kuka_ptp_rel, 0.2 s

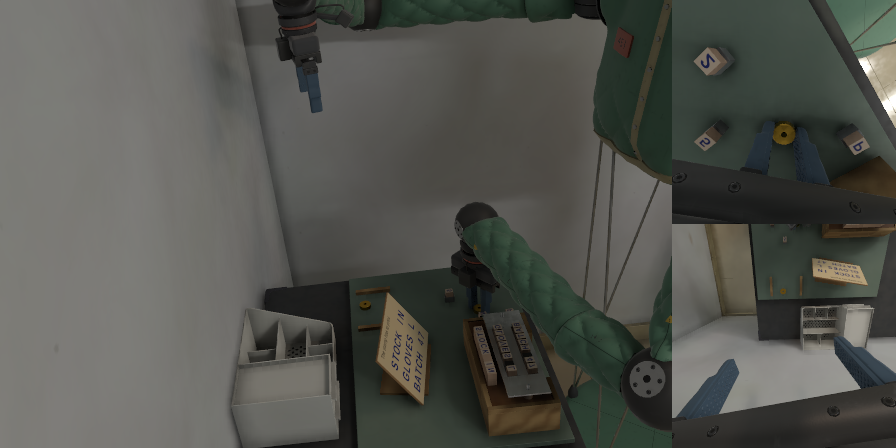R joints 85 38 -67 106 -89 110 -113, 746 -132 528, 0 0 -100, 0 100 0, 110. L joints 40 30 -82 119 43 -94 112, 470 -17 29, 0 -1 -100, -46 89 -1, 24. Torso joints 787. Camera 904 1076 961, -12 -85 -51, -97 21 -13

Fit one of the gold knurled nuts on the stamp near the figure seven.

L: PTP_REL {A1 0.76, A2 0.16, A3 -0.16, A4 0.67, A5 0.74, A6 -0.35, A7 0.53}
L: GRIP(13.2)
